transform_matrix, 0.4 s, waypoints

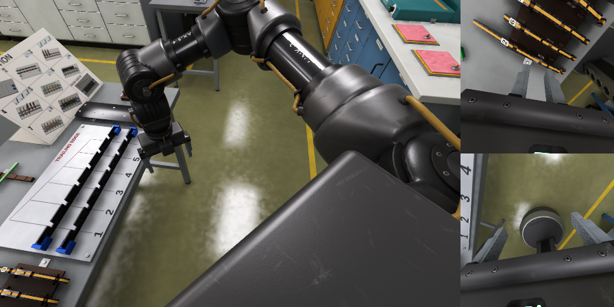R 522 -152 984, 0 0 -100, -17 -99 0, 110. L 364 449 973, 0 0 -100, -53 -85 0, 26. Base. Camera 105 -45 1519, 48 -39 -79, -63 -78 0
right matrix: 0.985 -0.172 -0.001 0.522 -0.172 -0.985 0.001 -0.152 -0.002 -0.001 -1.000 0.984; gripper: 0.110
left matrix: 0.845 -0.534 0.004 0.364 -0.534 -0.845 -0.004 0.449 0.006 0.001 -1.000 0.973; gripper: 0.026
base: 0.000 0.000 0.000

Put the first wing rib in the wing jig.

right matrix: 0.985 -0.172 -0.004 0.524 -0.172 -0.985 0.003 -0.153 -0.004 -0.002 -1.000 0.982
left matrix: 0.845 -0.535 0.001 0.367 -0.535 -0.845 -0.002 0.448 0.002 0.001 -1.000 0.973
base: -0.055 -0.001 0.050
